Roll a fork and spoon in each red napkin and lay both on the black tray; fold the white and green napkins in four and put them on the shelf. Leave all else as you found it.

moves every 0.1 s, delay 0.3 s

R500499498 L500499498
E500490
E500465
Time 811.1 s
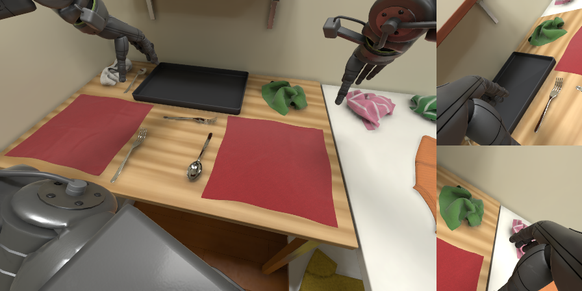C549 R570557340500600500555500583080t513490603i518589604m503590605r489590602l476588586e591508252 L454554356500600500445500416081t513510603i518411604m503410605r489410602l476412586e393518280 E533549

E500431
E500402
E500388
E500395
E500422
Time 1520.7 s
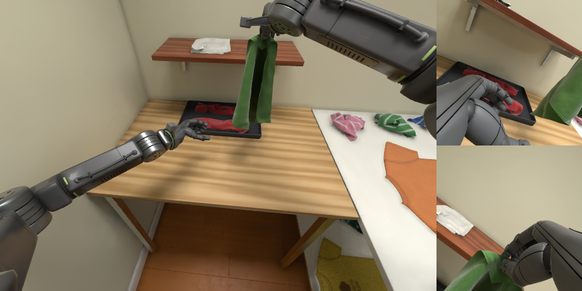C545 R532536390499583555509445583000t514541601i518551605m504548604r490545602l477547592e584531295 L490604372591537516517500402052t513493604i518428605m503429605r490429602l477427592e401587288 E506545

hold
hold
hold
R501499496500497500500 L500500499
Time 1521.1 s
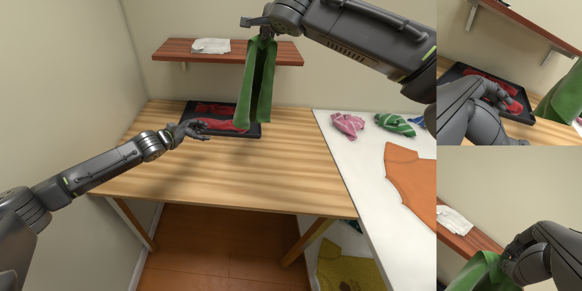C545 R532536390499583555509445583000t514541601i518551605m504548604r490545602l477547592e584531295 L490604372591537516517500402052t513493604i518428605m503429605r490429602l477427592e401587288 E506545

R502498494500494500500 L500502499500501499500
R502497492501490500500 L500503499501502498500
R503497491501488500500 L499504499501502497500
R503497490501485500500 L499505500501503496500
R503497489501484500500 L499506499500503496500
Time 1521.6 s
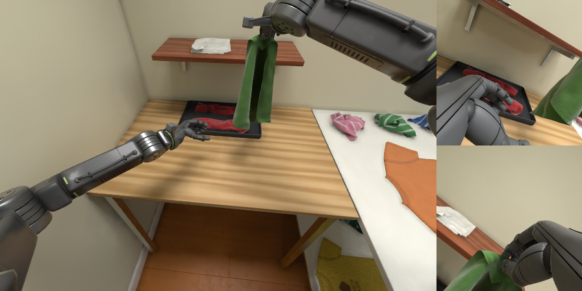C545 R532536389495583555504445583000t514541601i518551605m504548604r490545602l477547592e587532294 L490605372592536515516500401052t513493604i518428605m503429605r490429602l477427592e401587288 E506545

R503497488501482500500t503518490 L498506500501503496500
R503497487501481501500e518504490 L498507499501503496500
R503497486501480501500 L498507500501503495500
R503496485501479501500i499484494m500494497 L498507500500504495500
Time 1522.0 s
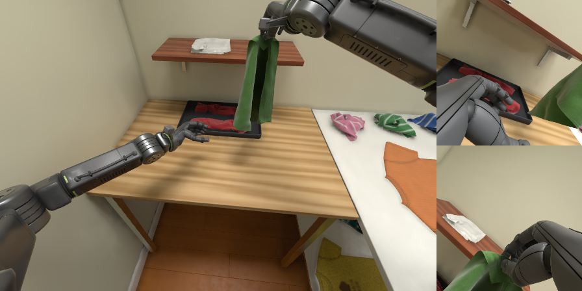C545 R532535386486583554488444582000t514541601i518551605m504548604r490545602l477547592e593534292 L490607372594532512513500401052t513493604i518428605m503429605r490429602l477427592e401586289 E506545

R503496485501478501500 L498508500500504495500
R503495486501478501500 L498508500500504495500
R503496486501478501500 L498508500500503495500
R503495486502478501500t503518490 L498508500500503495500i500501500
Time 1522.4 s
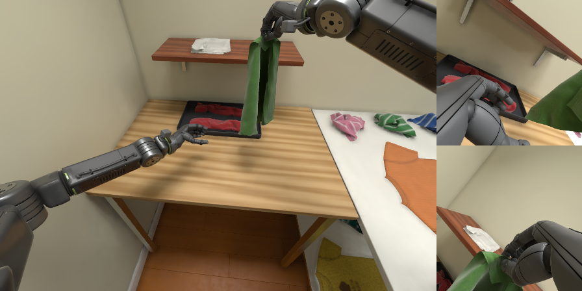C545 R532534381472582550469443576000t513541601i519551605m503548604r490545602l477547592e599536288 L489610373596526508509500400052t513493604i518428605m503429605r490429602l477427592e401583291 E506545

R502496486502478501500r500499500 L498508500501503495500
R502495487501478501500l500499500 L498508500501504495500
R502496487501479501500 L497507500501504495500
R501496488501480501500 L497507500500504495500
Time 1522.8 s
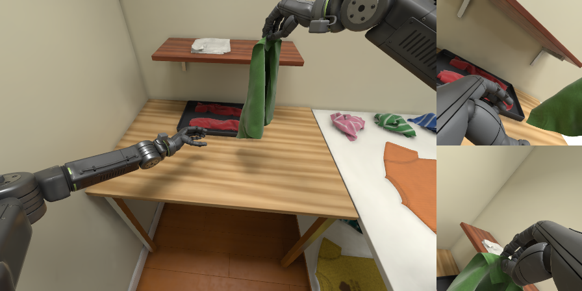C545 R533533377459581542451441564000t513541601i519550605m503548604r490545602l477547592e602540287 L488613373598520505505500400051t513493604i518429605m503429605r490429602l477427592e402580293 E506545

R501497488501481501500 L498506499500503496500
R501497489501483501500 L498505499500503496500t500499500
R501497489501485501500e491502508 L498505499500502497500
R501497490501487501500 L499505499500502497500
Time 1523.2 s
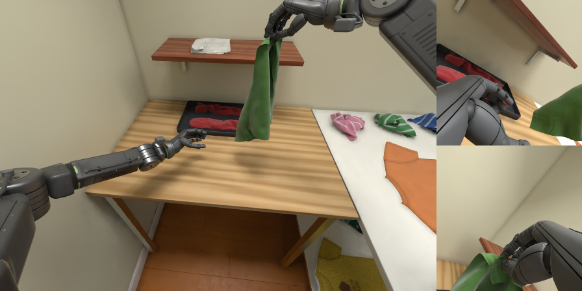C545 R533532372449580532437440550000t513541601i519550605m503548604r490544602l476546592e600545289 L487615373599514500500500400051t513493604i518429605m503429605r490429602l477427592e404580295 E506545

R501497492500489501500 L499504499500502497500
R501497494500491501500m501493497 L500503499
hold
R500499497500497500500
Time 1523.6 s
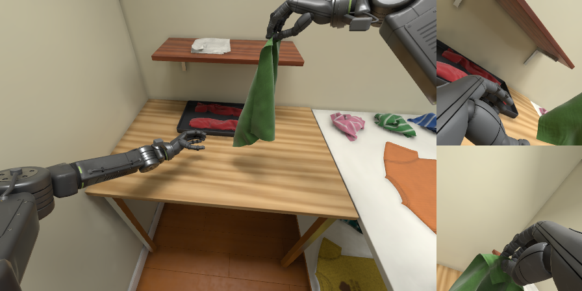C545 R533531369443579524431439538000t513541601i519550605m503548604r490544602l476546592e598546291 L487617373599510497497500400051t513492604i518429605m503429605r490429602l477427592e406580296 E506545

hold
hold
hold
hold
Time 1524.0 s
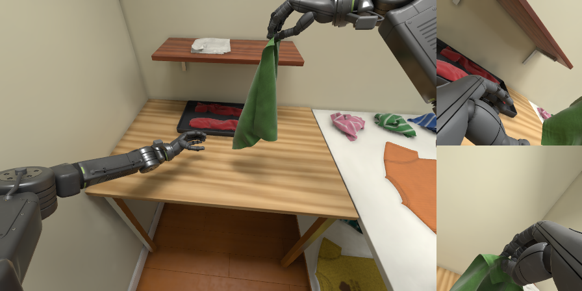C545 R533531368442579520429439535000t513541601i519550605m504548605r490544602l476546592e597546292 L486618373600509497497500400051t513492604i518429605m503429605r490429602l477427592e406581297 E506545

hold
hold
hold
hold
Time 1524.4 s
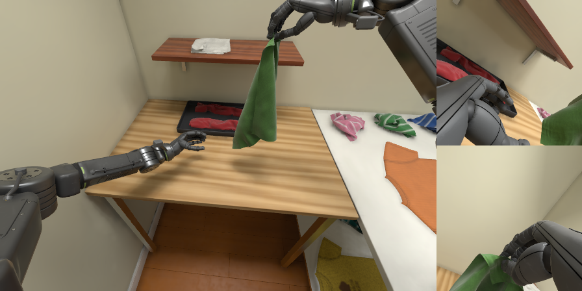C545 R533531368442579520429439535000t513541601i519550605m504548605r490544602l476546592e597546292 L486617374600509497497500400051t513492604i518429605m503429605r490429602l477427592e406581297 E506545

hold
hold
hold
hold
hold
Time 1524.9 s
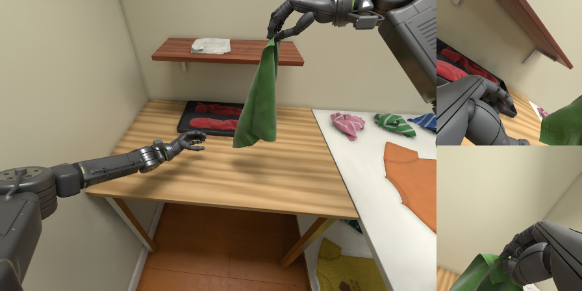C545 R533531368442579520429439535000t513541601i519550605m504548605r490544602l476546592e597546292 L486617374600509497497500400051t513492604i518429605m503429605r490429602l477427592e406581297 E506545

hold
hold
hold
L507492494498499500500m500501500r500501500l500501500
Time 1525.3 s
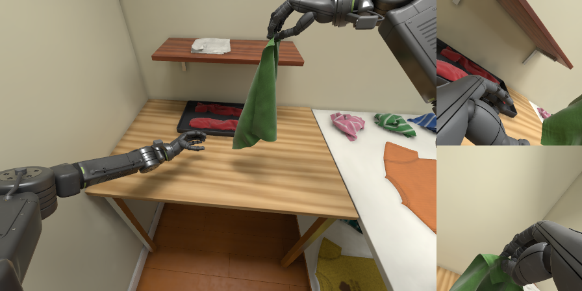C545 R533531368442579520429439535000t513541601i519550605m504548605r490544602l476546592e597546292 L486617374600509497497500400051t513492604i518429605m503429605r490429602l477427592e406581297 E506545

L514485489497499500500t500499500m501500500
L522476482495498501500i500501500m500501500
L528470477494498501500i500501500m500500501r500501500l499501500
L533466474493498501500t500494500i500503500m500501500
L536464472493498501500t500499500i500501500m500502500r500501500l500501500
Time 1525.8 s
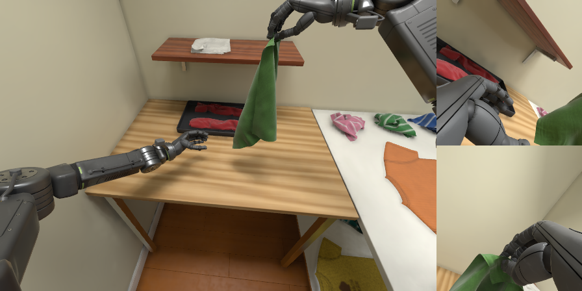C545 R533531368442579520429439535000t513541601i519550605m504548605r490544602l476546592e597546292 L490614371600509498498497400050t513491604i518429605m504429605r490429602l477428592e404580295 E506545

L536465473493498501500i500501500
L534467475493498501500m500501500e518541486
L530472481494498500500e521529495
L527478486496498500500
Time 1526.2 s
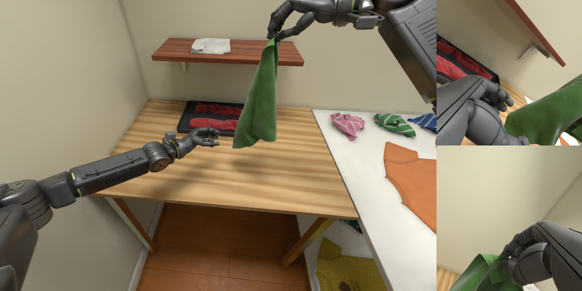C545 R533531368442579520429439535000t513541601i519550605m504548605r490544602l476546592e597546292 L501604363599511500501489401045t513489604i518431605m503431605r490430602l477429592e403585291 E506545

L524486491497499500500
L521491494498500501500
L519493497
L517494498499501501500
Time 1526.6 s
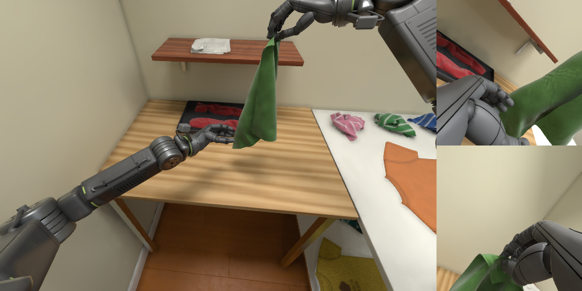C545 R533531368442579520429439535000t513541601i519550605m504548605r490544602l476546592e596546292 L511594357599512501503483402046t513490604i518431605m503431605r490430602l477429592e409597288 E506545

L516495499498501500500
L515496499498502500500
L515497499499502500500
L514497499499502501500
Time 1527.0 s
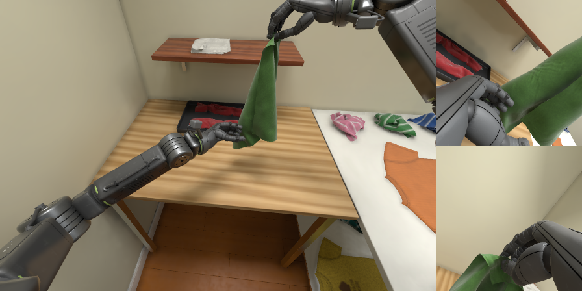C545 R533531368442579520429439535000t513541601i519550605m504548605r490544602l476546592e596546292 L518592356599513500503481402047t513490604i518431605m503431605r490430602l477429592e415600290 E506545

L513498498500503501500
L512498498500503501500
L512498498501505500500
L511499498501507500500
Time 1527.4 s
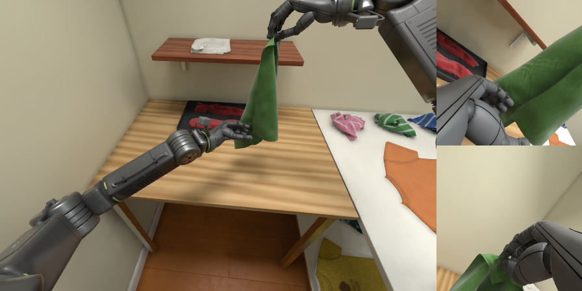C545 R533531368442579520429439535000t513541601i519550605m504548605r490544602l476546592e596546292 L524591356599513497500479402047t513490604i518431605m503431605r490430602l477429592e420599293 E506545

L511499498502510500500
L510500498502512500500e496467520
L508500498502512500500e496463521
L505499500502510500500
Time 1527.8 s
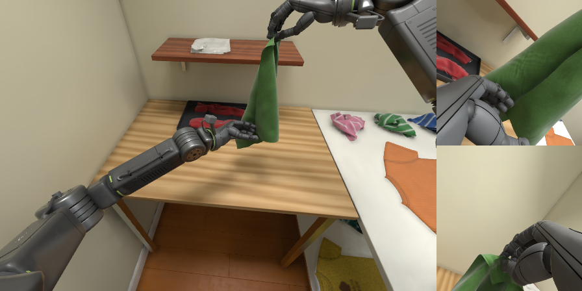C545 R533531368442579520429439535000t513541601i519550605m504548605r490544602l476546592e596546292 L528591356598514489492480402047t513490604i518431605m503431605r490430602l477429592e421595297 E506545

hold
hold
hold
hold
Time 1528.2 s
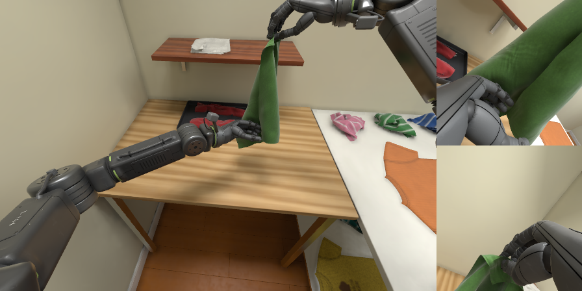C545 R533531368442579520429439535000t513541601i519550605m504548605r490544602l476546592e596546292 L530591355597514478481482404047t513490604i518431605m503431605r490430602l477429592e420586302 E506545

hold
hold
hold
hold
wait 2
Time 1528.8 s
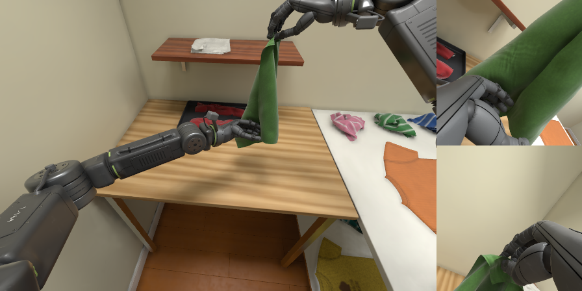C545 R533531368442579520429439535000t513541601i519550605m504548605r490544602l476546592e596546292 L530591356596514477480482404047t513490604i518431605m503431605r490430602l477429592e420584303 E506545

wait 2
L499499500500501499500t500501500i500499500m500499500r500499500l500499500
L498499502500502499500t500503500i500497500m500497500r500498500l500498500
L497499505500503500500
L497499506500503500500r500498500l500498500e504495504
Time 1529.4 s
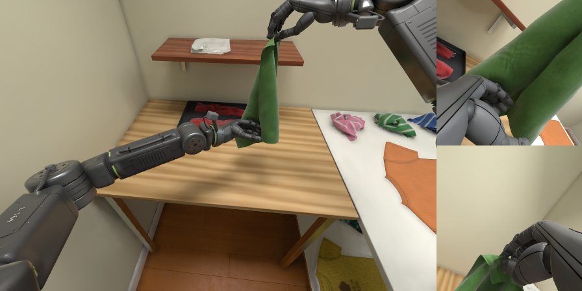C545 R533531368442579520429439535000t513541601i519550605m504548605r490544602l476546592e596546292 L530591356596514477479482404047t513490604i518431605m503431605r490430602l477429592e420584303 E506545

L497499507501503500500t500503500i500498500m500497500r500497500l500499500e506502502
L496498507501503500500i500498500m500498500l500498500
L496498506501503500500t500503500i500497500m500497500r500497500l500498500
L496499504500503500500
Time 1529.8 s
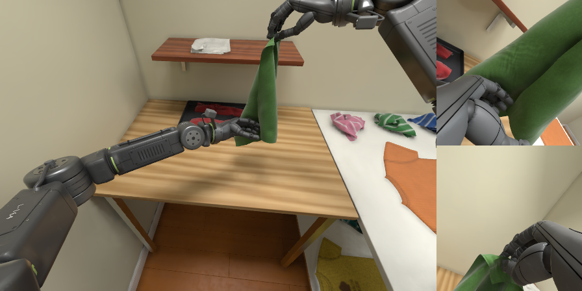C545 R533531368442579520429439535000t513541601i519550605m504548605r490544602l476546592e596546292 L529591358595513473476482405053t512493604i518428605m503428605r490428602l477426592e420582304 E506545

Lm500499500
hold
hold
hold
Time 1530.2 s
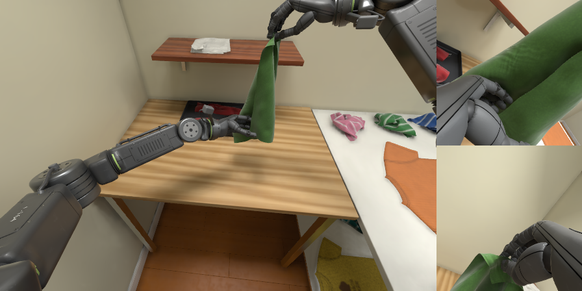C545 R533531368442579520429439535000t513541601i519550605m504548605r490544602l476546592e596546292 L528591360594513470473483405058t512496604i518425605m503425605r490425602l477424591e422585303 E506545

hold
hold
hold
hold
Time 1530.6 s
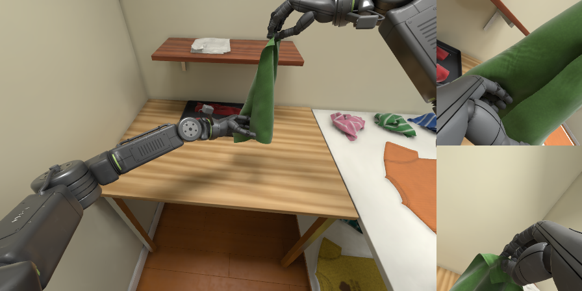C545 R533530368442579520429439535000t513541601i519550605m504548605r490544602l476546592e596546292 L528591360594513470472483405058t512496604i518425605m503425605r490425602l477424591e422585303 E506545

hold
hold
hold
hold
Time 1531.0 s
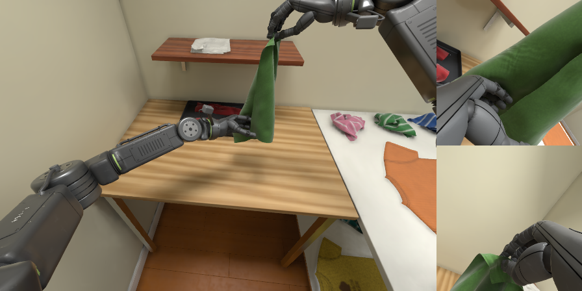C545 R533531368442579520429439535000t513541601i519550605m504548605r490544602l476546592e596546292 L528591360594513470472483405058t512496604i518425605m503425605r490425602l477424591e422585303 E506545

hold
hold
hold
hold
L500499499t500499500i500501500m500501500r500502500l499500500
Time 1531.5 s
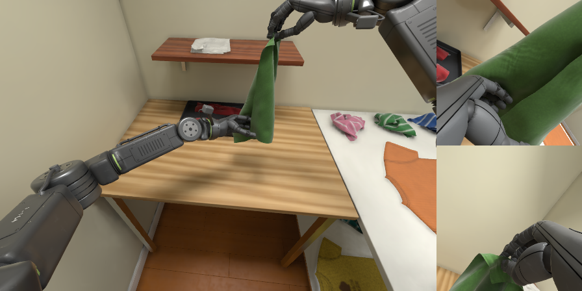C545 R533531368442579520429439535000t513541601i519550605m504548605r490544602l476546592e596546292 L528591360594513470472483405058t512496604i518425605m503425605r490425602l477424591e422585303 E506545

hold
Lt500497500i500502500m500502500l500502500
L501499498t500495500m500501500r500505500l500504500
Lt501486500i500506500m500503500r500505500l500504500
Lt500497500i500501500m500501500r500502500l499499499
Li500501500m500502500r500501500l499495498
Li500502500m500503500l499497498
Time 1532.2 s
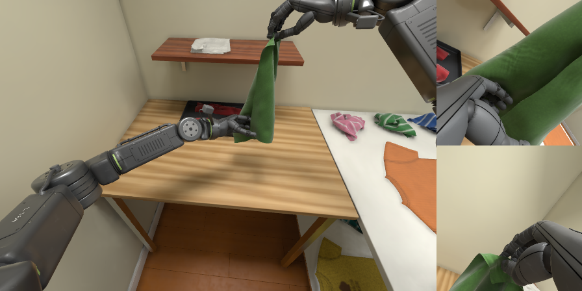C545 R533531368442579520429439535000t513541601i519550605m504548605r490544602l476546592e596546292 L528591360594513470472483405053t512492604i518427605m503427605r490429602l478430593e422585303 E506545

L501500499t500499500i500502500m500502500r500502500l499495498
L501500498i500505500m500505500r500504500l499499499
L501500498t500496500i500502500m500501500r500505500l499502499
L501500498t501487498i500506499m500503499r500504500l499504499
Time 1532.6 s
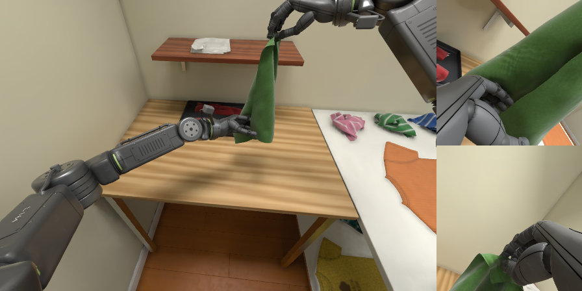C545 R533531368442579520429439535000t513541601i519550605m504548605r490544602l476546592e596546292 L528591360594513470472483405047t513490604i518430605m503430605r490431602l478431593e422585304 E506545

L501499498t500497500i500504500m500504500r500503500l499496498
L502500498t500497500i500505500m500505500r500505500l500500498
Lt499499501i500504500m500506500r500506500l500506499
L501500498i500505500m500505500r500506500l500510500
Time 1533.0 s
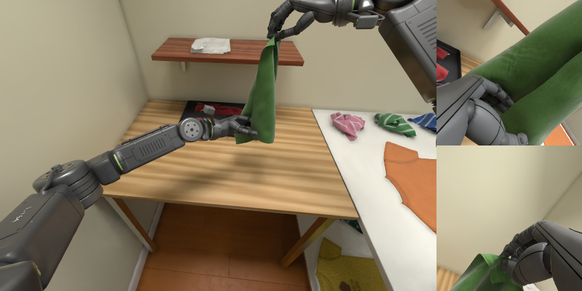C545 R533531368442579520429439535000t513541601i519550605m504548605r490544602l476546592e596546292 L529592360594513470472483405033t513481603i518436605m503434605r490436602l477434593e423585304 E506545

L501499498t500495500i500505500m500506500r500506500l500510500
L501499498i500504500r500506500l500504500
L502499498t500496500i500504500m500506500r500506500l500505500
Lt500497500i500504500r500505500l500505500
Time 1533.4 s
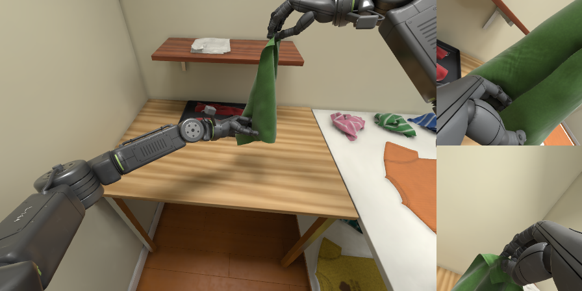C545 R533531368442579520429439535000t513541601i519550605m504548605r490544602l476546592e596546292 L530592360594513470472483405028t512480604i518441605m503440605r490442602l477440592e423585304 E506545

L501500498t500497500i500504500m500505500
Lt500497500i500505500m500505500
L501500498t500496500i500505500m500505500r500503500l500503500
Lt500496500i500505500m500504500
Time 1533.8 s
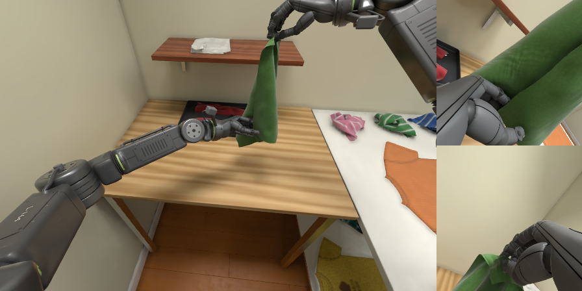C545 R533531368442579520429439535000t513541601i519550605m504548605r490544602l476546592e596546292 L530592360594513470472483405017t513475604i518446605m503446605r490449603l477447592e423585304 E506545

Lt500496500
Lt500493498i500504499m500502499r500505500l500505500
Lt502482493i499509496m500505498r500505500l500506500
Lt503474488i499514494m500508497r500505500
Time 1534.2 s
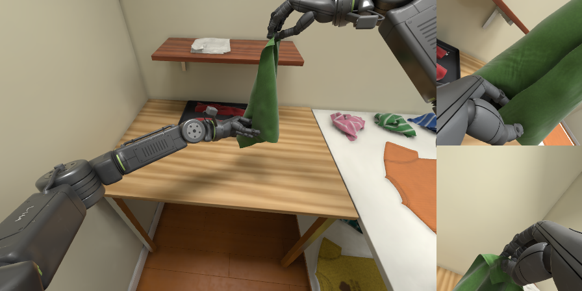C545 R533531368442579520429439535000t513541601i519550605m504548605r490544602l476546592e596546292 L531592360594513470472483405008t513472604i518452605m503451605r490452603l477450592e424585304 E506545

L500499498
Lt503480489i500513494
Li499515494m501505498r500502499l500502500
Lt503481490
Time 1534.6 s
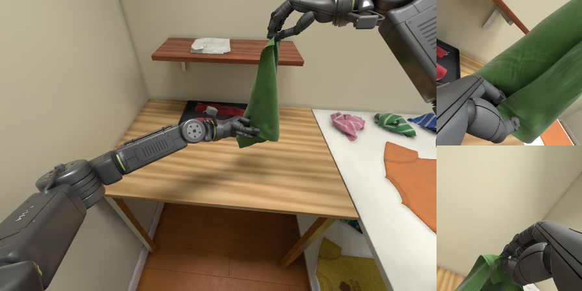C545 R533531368442579520429439535000t513541601i519550605m504548605r490544602l476546592e596546292 L531592360594513470472483405000t513462602i517454605m503456604r490457603l477455592e424585304 E506545

Lt503482490
Lt504482490i501516493m501505498r500501500l500502499
L500500498t504481490i502517493r500501500
hold
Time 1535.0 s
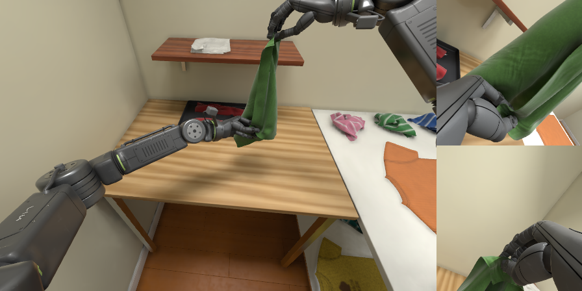C545 R533531368442579520429439535000t513541601i519550605m504548605r490544602l476546592e596546292 L531592360594513470472483405000t512460601i515454605m503457603r490459602l477457592e424585304 E506545

Lm500505498r500501500
Li500518492r500501500
Lt503482490l500501501
Lr500501500
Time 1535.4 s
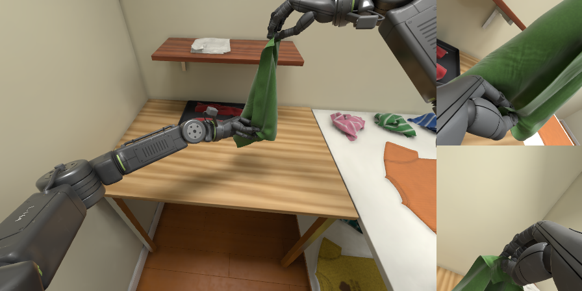C545 R533531368442579520429439535000t513541601i519550605m504548605r490544602l476546592e596546292 L531592360594513470472483405000t513459601i515453606m504458603r490460602l477459591e424585304 E506545

Lm500505498l500501500
hold
Lt502481489r500501500
Li498519491
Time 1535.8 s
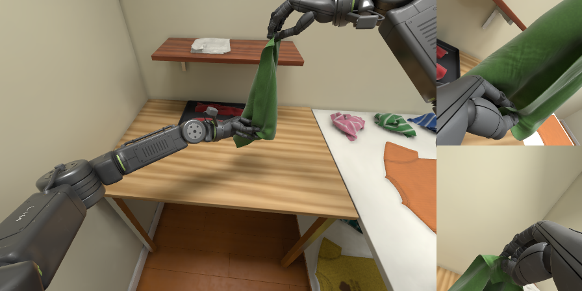C545 R533531368442579520429439535000t513541601i519550605m504548605r490544602l476546592e596546292 L531592360594513470472483405000t515458601i518453606m504459604r490461602l477460592e424585304 E506545

hold
L499498498
Li497519492m501504498
hold
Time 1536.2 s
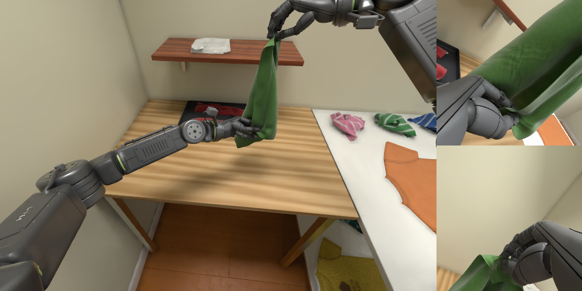C545 R533531368442579520429439535000t513541601i519550605m504548605r490544602l476546592e596546292 L531592360594513470472483405000t515458601i519453606m503460603r490462602l477460592e424585304 E506545

hold
hold
hold
hold
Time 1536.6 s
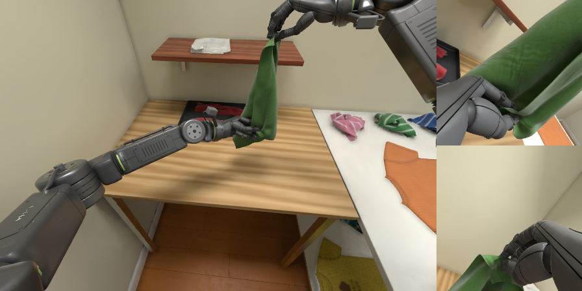C545 R533531368442579520429439535000t513541601i519550605m504548605r490544602l476546592e596546292 L531592359594513470472483405000t515458601i520453606m504462603r490462602l477460592e424585304 E506545

hold
hold
hold
hold
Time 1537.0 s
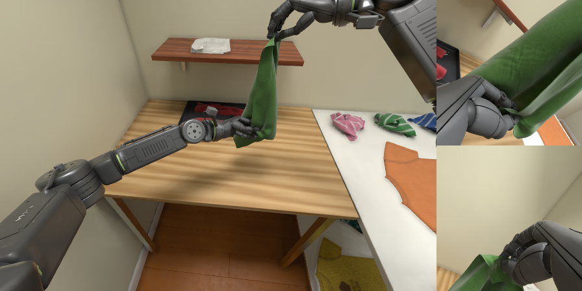C545 R533531368442579520429439535000t513541601i519550605m504548605r490544602l476546592e596546292 L531592359594513470472483405000t515458601i520453606m504462603r490462602l477460592e424585304 E506545

hold
hold
hold
hold
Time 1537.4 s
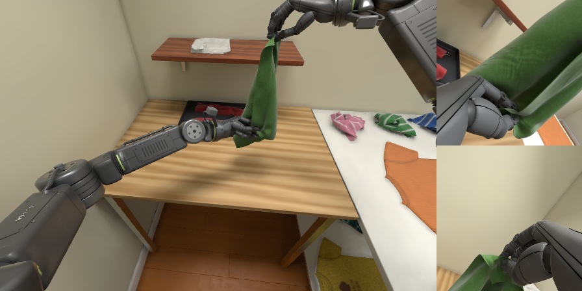C545 R533531368442579520429439535000t513541601i519550605m504548605r490544602l476546592e596546292 L531592359594513470472483405000t515458601i520453606m504462603r490462602l477460592e424585304 E506545

hold
hold
hold
hold
